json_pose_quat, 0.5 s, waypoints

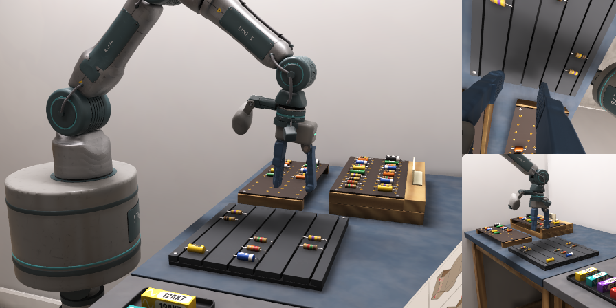R 538 -221 77, -11 6 -99, -91 39 13, 60. Camera 392 -1283 394, 3 97 -23, 100 -3 -1
{"arm": {"position": [0.538, -0.221, 0.077], "rotation": [0.032, 0.548, -0.834, -0.056], "gripper": 0.060}}

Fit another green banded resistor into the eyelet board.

{"arm": {"position": [0.542, -0.403, 0.046], "rotation": [0.035, 0.552, -0.832, -0.053]}}
